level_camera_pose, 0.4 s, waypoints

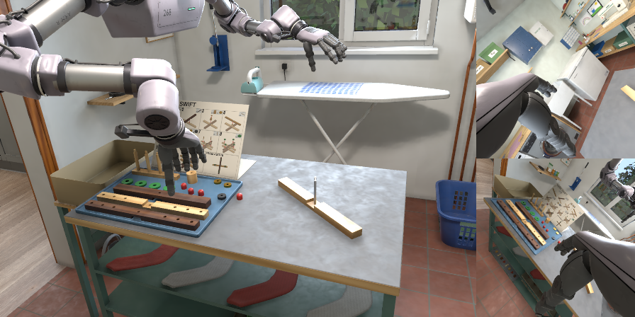R -164 381 768, 0 100 0, 8 0 100, 96, tips 15 -12 123, 26 105 124, 5 106 125, -16 106 122, -40 102 103. L 273 255 1301, 39 91 -16, -52 36 77, 96, tips 15 12 123, 26 -105 124, 5 -106 125, -16 -106 122, -40 -102 103. Base. Camera 691, -3 41 91, 100 7 0
R459595442500600500508500600096t500500500i500500500m500500500r500500500l500500500 L568564575539591484448536577096t500500500i500500500m500500500r500500500l500500500 B500500500

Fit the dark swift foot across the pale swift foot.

L568564576 B483590435
